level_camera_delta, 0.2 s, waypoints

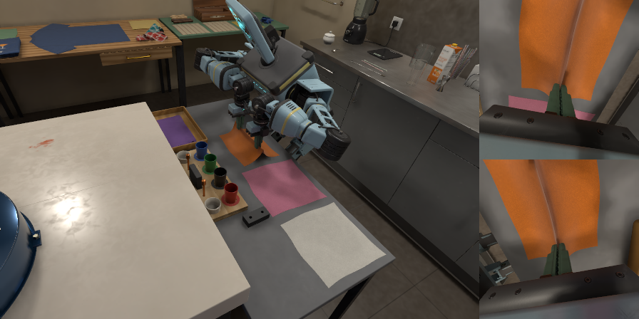R 53 748 1126, 0 100 0, -87 0 -49, 2. L 133 746 981, 1 100 0, 88 -1 48, 2. Base. Camera 1604, 5 65 76, 100 -7 0

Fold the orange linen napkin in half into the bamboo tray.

R500468500501501500498 L499469499500500500498
